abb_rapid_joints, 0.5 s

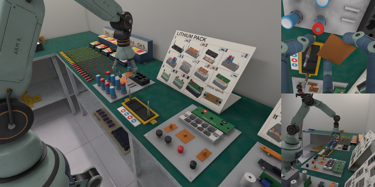R joints -17 17 99 -4 54 38, 450 136 114, 0 0 -100, 95 -33 0, 57, tips 0 -35 146, 33 17 146, -33 18 147. Torso joints 178. Base. Camera 73 -491 490, 48 67 -57, 79 -62 -5
MoveAbsJ [-16.7,16.6,98.6,-3.7,54.4,37.6], vmax, fine, tool0;
g_MoveTo 56.8;
Set_thumb [0.0,-34.5,146.0];
Set_index [33.2,17.4,146.3];
Set_middle [-32.7,17.8,146.6];
Set_torso [178.5];
Set_base [0.0,0.0,0.0];

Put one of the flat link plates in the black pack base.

MoveAbsJ [-11.4,13.2,103.9,-2.5,52.1,52.8], vmax, fine, tool0;
g_MoveTo 42.4;
Set_thumb [0.0,-34.8,145.8];
Set_index [28.8,16.5,145.7];
Set_middle [-28.3,16.9,146.0];
